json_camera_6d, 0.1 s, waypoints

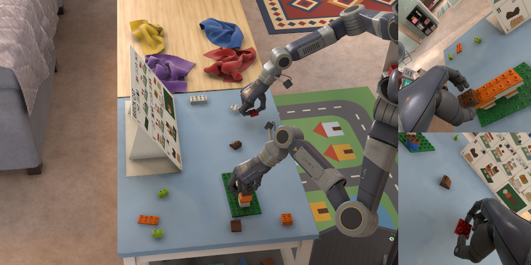R 199 -70 2087, 2 75 66, -91 29 -30, 16, tips 18 25 107, 18 67 107, 6 44 66, -10 40 59, -21 40 54. L 144 172 1729, 1 75 66, 98 -12 12, 43, tips 15 -18 124, 23 -75 125, 7 -76 125, -10 -41 66, -21 -39 60. Base. Camera 2138, -1 -75 -66
{"right": {"position": [0.199, -0.070, 2.087], "rotation": [0.417, 0.598, -0.684, -0.909, 0.288, -0.302], "gripper": 0.016, "thumb": [0.018, 0.025, 0.107], "index": [0.018, 0.067, 0.107], "middle": [0.006, 0.044, 0.066], "ring": [-0.010, 0.040, 0.059], "little": [-0.021, 0.040, 0.054]}, "left": {"position": [0.144, 0.172, 1.729], "rotation": [-0.173, -0.652, 0.738, 0.985, -0.123, 0.123], "gripper": 0.043, "thumb": [0.015, -0.018, 0.124], "index": [0.023, -0.075, 0.125], "middle": [0.007, -0.076, 0.125], "ring": [-0.010, -0.041, 0.066], "little": [-0.021, -0.039, 0.060]}, "base": [0.000, 0.000, 0.000]}

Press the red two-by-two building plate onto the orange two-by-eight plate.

{"right": {"position": [0.192, -0.055, 2.063], "rotation": [0.393, 0.606, -0.692, -0.919, 0.268, -0.288], "gripper": 0.001, "thumb": [0.017, 0.033, 0.103], "index": [0.019, 0.057, 0.103], "middle": [0.006, 0.044, 0.065], "ring": [-0.010, 0.041, 0.058], "little": [-0.021, 0.041, 0.053]}, "left": {"position": [0.144, 0.166, 1.717], "rotation": [-0.164, -0.657, 0.736, 0.986, -0.116, 0.116], "gripper": 0.043, "thumb": [0.015, -0.018, 0.124], "index": [0.023, -0.075, 0.125], "middle": [0.007, -0.076, 0.125], "ring": [-0.010, -0.041, 0.066], "little": [-0.021, -0.039, 0.058]}, "base": [0.000, 0.000, -0.001]}
